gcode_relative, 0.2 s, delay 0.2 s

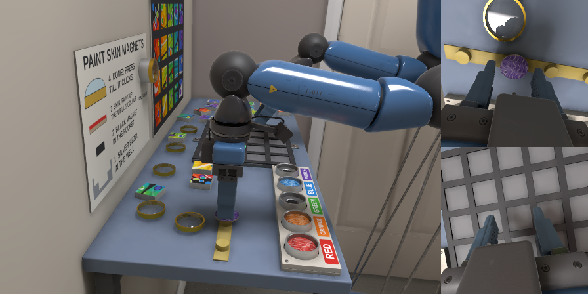R 436 -228 74, 52 -5 -85, -10 -100 0, 53. L 536 165 35, 0 0 -100, -10 -99 0, 53. Base. Camera 568 732 362, -3 -93 -36, -100 1 4

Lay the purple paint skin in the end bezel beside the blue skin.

T2 G91 G1 X0.4 Y-0.1 Z-3.1
